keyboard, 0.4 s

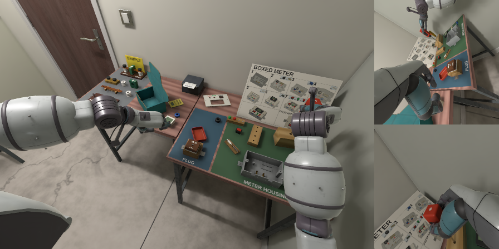R 513 480 510, 13 53 84, 99 1 -17, 36, tips 21 29 153, 30 85 154, 6 86 154. L -134 575 481, 3 91 42, -98 12 -19, 8, tips 24 -38 133, 26 -78 135, 9 -54 93. Camera 726, 0 75 66, 100 0 0

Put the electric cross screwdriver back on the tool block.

R> a1 f16 s1 x15 L> x1
